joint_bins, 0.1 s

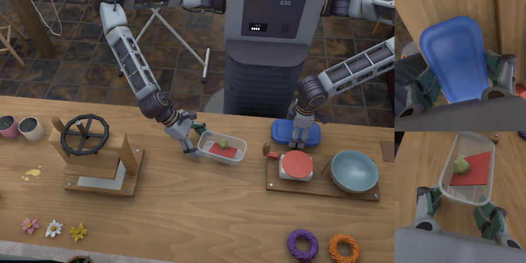R joints -54 119 37 108 -37 41 -68, 554 -210 877, 13 66 -74, 98 -20 -1, 78. L joints 123 38 -127 118 -74 65 -22, 465 121 869, 0 0 -100, 100 -1 0, 97. Torso joints 244. Camera 1151 -115 1913, -53 -10 -84, -13 99 -3

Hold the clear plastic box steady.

128 128 128 128 128 128 128 155 130 129 130 128 130 131 127 194 128
